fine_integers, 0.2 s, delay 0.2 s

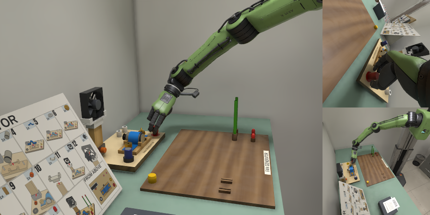R 170 -740 53, 12 -42 -90, 96 27 0, 32, tips 15 23 124, 24 70 126, 7 71 126, -10 40 66. Base. Camera 1007 -65 428, -76 -59 -27, -60 80 -3
16952,-74024,5297,16658,21907,-3842,3206,1467,2342,12421,2365,7028,12565,673,7068,12568,-975,4004,6561,0,0,0

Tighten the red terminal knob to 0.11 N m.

16902,-73979,5314,14811,22190,-4164,2115,1467,2792,12420,2366,6384,12517,673,6422,12521,-978,4033,6503,-4,0,-2
